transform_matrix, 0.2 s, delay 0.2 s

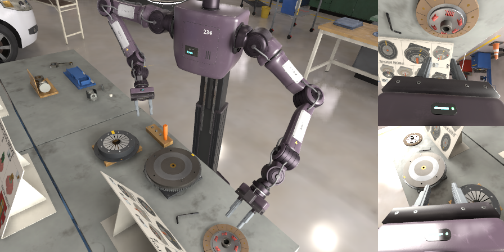R 297 -182 225, 59 51 -62, 65 -76 -1, 51. L 562 376 133, 72 -33 -61, 41 91 -1, 44. Base. Camera 1138 446 951, -72 -34 -61, -46 89 5
right matrix: 0.482 0.647 0.591 0.297 0.397 -0.763 0.510 -0.182 0.781 -0.011 -0.624 0.225; gripper: 0.051
left matrix: -0.561 0.410 0.719 0.562 0.247 0.912 -0.328 0.376 -0.791 -0.006 -0.612 0.133; gripper: 0.044
base: 0.000 0.000 0.000

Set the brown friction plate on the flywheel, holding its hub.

right matrix: 0.501 0.658 0.561 0.230 0.437 -0.753 0.492 -0.145 0.747 -0.002 -0.665 0.172
left matrix: -0.563 0.404 0.722 0.570 0.246 0.915 -0.320 0.381 -0.789 -0.003 -0.614 0.093
